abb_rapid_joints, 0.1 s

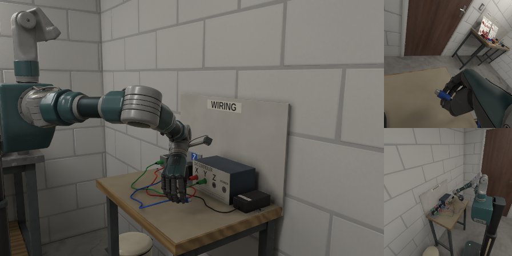R joints 104 69 -125 106 -97 107 2, 380 -425 68, 4 -12 -99, -82 -57 4, 12, tips 16 32 124, 22 59 126, 4 59 125, -13 55 122, -28 55 109. Torso joints 719. Base. Camera -240 -1167 459, 66 74 -16, 75 -66 1
MoveAbsJ [103.8,69.4,-125.0,105.6,-97.4,107.0,2.5], vmax, fine, tool0;
g_MoveTo 11.5;
Set_thumb [16.1,32.3,124.2];
Set_index [21.7,58.9,125.8];
Set_middle [3.7,58.7,125.2];
Set_ring [-12.7,55.1,122.4];
Set_little [-28.0,55.0,109.4];
Set_torso [719.1];
Set_base [0.0,0.0,0.0];

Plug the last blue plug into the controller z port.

MoveAbsJ [104.0,67.3,-124.7,109.5,-103.8,105.0,-5.5], vmax, fine, tool0;
g_MoveTo 0.0;
Set_thumb [16.8,48.9,118.9];
Set_index [20.7,47.9,122.7];
Set_middle [4.0,54.9,123.8];
Set_ring [-12.5,52.7,121.6];
Set_little [-28.0,54.2,109.4];
